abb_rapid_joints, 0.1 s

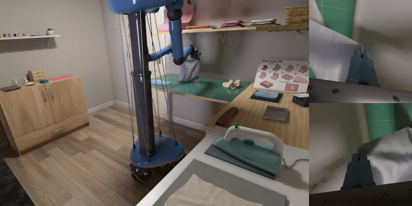R joints -14 8 102 -14 -56 -74, 649 -121 1093, 82 0 -57, -57 0 -82, 2. L joints -15 8 101 -15 -56 -73, 649 109 1093, 82 0 -57, 57 0 82, 2. Torso joints 840. Base. Camera -1202 -1094 1380, 70 62 -36, 65 -76 -6
T_ROB_R: MoveAbsJ [-13.8,7.8,101.7,-13.6,-55.9,-74.1], vmax, fine, tool0;
T_ROB_R: g_MoveTo 2.0;
T_ROB_L: MoveAbsJ [-15.4,8.1,101.2,-15.2,-55.9,-72.7], vmax, fine, tool0;
T_ROB_L: g_MoveTo 2.1;
Set_torso [840.3];
Set_base [0.0,0.0,0.0];

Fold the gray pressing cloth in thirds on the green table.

T_ROB_R: MoveAbsJ [-13.8,7.5,101.7,-13.5,-56.5,-74.1], vmax, fine, tool0;
T_ROB_R: g_MoveTo 5.0;
T_ROB_L: MoveAbsJ [-15.5,8.0,101.1,-15.0,-56.8,-72.7], vmax, fine, tool0;
T_ROB_L: g_MoveTo 4.6;
Set_base [0.1,0.2,0.0];
